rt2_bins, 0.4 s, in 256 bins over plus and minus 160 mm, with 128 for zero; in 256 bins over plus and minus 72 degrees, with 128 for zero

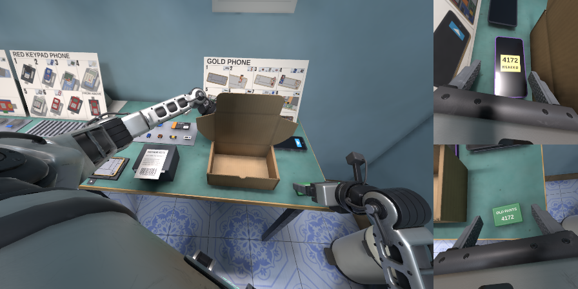R 447 -117 52, 51 32 -80, 53 -85 0, 92. L 547 190 52, 21 -70 -68, -96 -29 0, 90. Base. Head 28 48. Camera 110 38 484, 59 32 -74, 48 -88 0

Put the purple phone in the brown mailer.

0 128 128 128 128 128 128 42 128 126 127 128 128 128 46 128 128 128 128 128
